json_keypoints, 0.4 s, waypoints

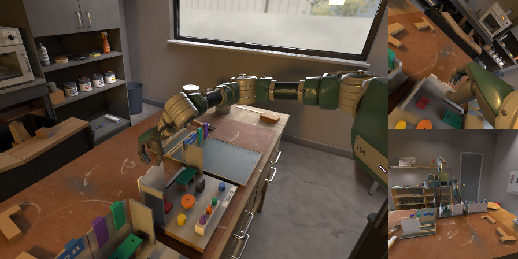R 655 -149 200, -3 -2 -100, 90 -43 -2, 22, tips 15 29 124, 23 65 125, 6 66 125, -10 40 66, -22 39 59. Base. Camera 536 458 656, -2 -87 -49, -100 0 2
{"arm": {"points": [658.8, -146.9, 320.3, 636.3, -139.6, 200.8, 674.0, -157.8, 199.9], "thumb": [14.8, 28.6, 124.2], "index": [23.2, 65.4, 124.9], "middle": [6.2, 65.6, 125.3], "ring": [-9.8, 40.2, 65.8], "little": [-21.7, 38.6, 59.5]}, "base": [0.0, 0.0, 0.000]}

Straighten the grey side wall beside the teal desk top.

{"arm": {"points": [637.6, -166.1, 330.3, 618.1, -165.0, 210.6, 652.0, -172.2, 210.1], "thumb": [15.3, 32.1, 123.6], "index": [23.2, 64.4, 124.8], "middle": [6.2, 63.6, 125.3], "ring": [-9.9, 38.8, 64.1], "little": [-21.3, 38.7, 59.0]}, "base": [-0.1, 0.2, 0.000]}
